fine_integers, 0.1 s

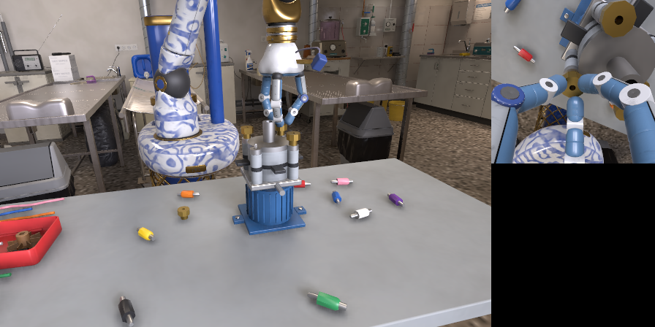R 477 210 1010, 0 0 -100, -3 -100 0, 15, tips 0 -16 147, 14 6 146, -12 10 146. Base. Camera 1085 -8 1160, -91 21 -36, 23 97 -3
47691,20964,100974,31370,-409,-6,1499,0,-1568,14692,1380,628,14617,-1218,981,14594,0,0,0

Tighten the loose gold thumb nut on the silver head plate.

47668,21005,100458,30168,-8634,-13,1474,0,-1563,14592,1314,781,14660,-1323,726,14682,13,4,2
